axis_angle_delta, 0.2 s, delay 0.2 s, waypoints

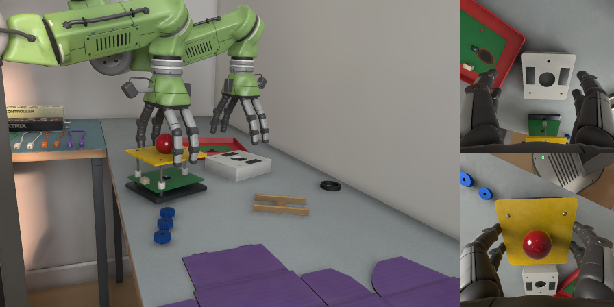R 347 103 83, -1 -1 -100, -85 53 0, 110, tips 19 -63 147, 18 63 147, -18 63 147, -18 -63 147. L 446 318 88, 0 0 -100, 85 -53 0, 126, tips 18 73 147, 18 -73 147, -18 -73 147, -18 73 147. Base. Camera 632 -545 270, -22 94 -26, 97 24 4

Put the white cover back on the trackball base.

right position: 0.0 0.1 -0.3; rotation: 0.21 -0.75 -0.62 0.8; gripper: 9.6; thumb: 0.0 1.5 0.2; index: 0.0 -2.8 0.2; middle: 0.0 -2.9 0.2; ring: 0.0 3.1 0.2
left position: 0.0 0.0 0.0; rotation: 0.13 -0.13 0.98 0.5; thumb: 0.0 0.0 0.0; index: 0.0 0.0 0.0; middle: 0.0 0.1 0.1; ring: 0.0 0.0 0.0
base: 0.0 0.1 0.0
